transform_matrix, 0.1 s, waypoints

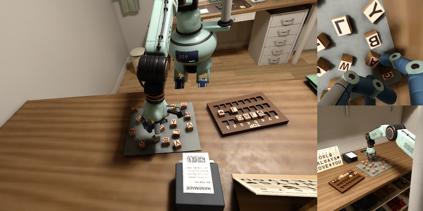R 703 23 875, 15 -10 -98, 81 -56 18, 39, tips 0 28 102, 23 13 147, -24 14 147. Camera 1024 230 1356, -64 -35 -68, -32 93 -17
matrix: 0.570 0.807 0.152 0.703 0.822 -0.560 -0.104 0.023 0.001 0.185 -0.983 0.875; gripper: 0.039; thumb: 0.000 0.028 0.102; index: 0.023 0.013 0.147; middle: -0.024 0.014 0.147

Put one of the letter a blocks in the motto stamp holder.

matrix: 0.575 0.804 0.152 0.702 0.818 -0.566 -0.105 0.023 0.001 0.184 -0.983 0.852; index: 0.024 0.013 0.146; middle: -0.024 0.014 0.146
